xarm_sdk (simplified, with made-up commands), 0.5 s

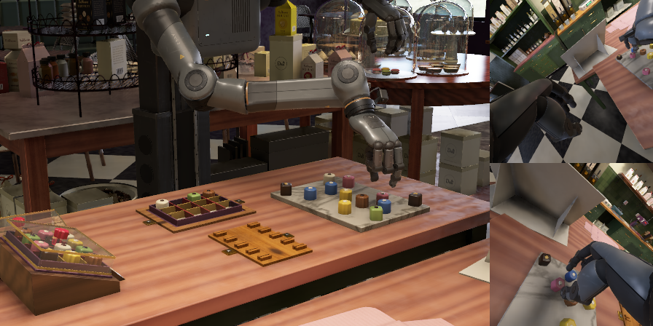R 709 -126 73, 2 -1 -100, 94 -33 2, 19, tips 16 22 124, 26 71 125, 6 43 75, -13 40 66. L 451 244 291, 0 0 -100, -100 0 0, 32, tips 17 -23 124, 26 -71 125, 6 -71 124, -15 -72 121. Camera 1509 -1359 506, -67 69 -27, 72 70 -1
right.set_servo_cartesian([709.3, -126.4, 72.6, 179.0, 0.0, 70.6])
right.set_gripper_position(166)
right.move_thumb(16.4, 21.7, 123.6)
right.move_index(25.7, 70.5, 125.0)
right.move_middle(5.6, 43.4, 75.1)
right.move_ring(-13.1, 40.1, 66.4)
left.set_servo_cartesian([450.7, 243.8, 291.2, 180.0, 0.0, -90.0])
left.set_gripper_position(280)
left.move_thumb(16.6, -23.0, 123.6)
left.move_index(25.7, -71.2, 124.6)
left.move_middle(5.6, -70.9, 124.4)
left.move_ring(-14.8, -71.7, 121.1)

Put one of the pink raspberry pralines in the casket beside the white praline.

right.set_servo_cartesian([708.3, -126.0, 43.8, 179.0, 0.0, 70.1])
right.set_gripper_position(123)
right.move_thumb(16.9, 25.7, 123.6)
right.move_index(25.2, 66.5, 125.0)
right.move_middle(5.6, 43.4, 75.2)
right.move_ring(-13.2, 40.4, 66.0)
left.set_servo_cartesian([450.9, 244.1, 291.0, 180.0, 0.0, -90.0])
left.move_thumb(16.7, -22.7, 123.6)
left.move_index(25.7, -71.4, 124.6)
left.move_middle(5.6, -70.8, 124.4)
left.move_ring(-15.1, -71.2, 121.1)
